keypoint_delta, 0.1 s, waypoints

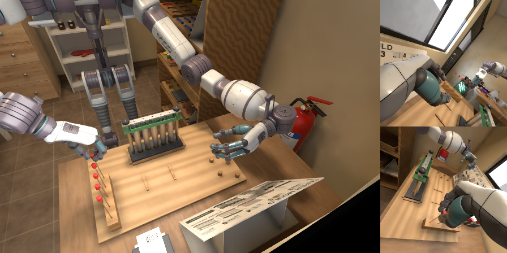R -317 581 430, 0 100 0, 99 0 16, 4, tips 22 43 153, 34 66 155, 9 69 155. L 113 532 461, -92 35 15, 21 13 97, 42, tips 22 -27 153, 30 -89 155, 6 -89 154. Base. Camera 807, 3 71 71, 100 -4 0

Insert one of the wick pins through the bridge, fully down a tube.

R500495500504500501495500499t500505499i500498499m500497499 L500500500499500496501501504t500500500i500501500m500499501 B500500500
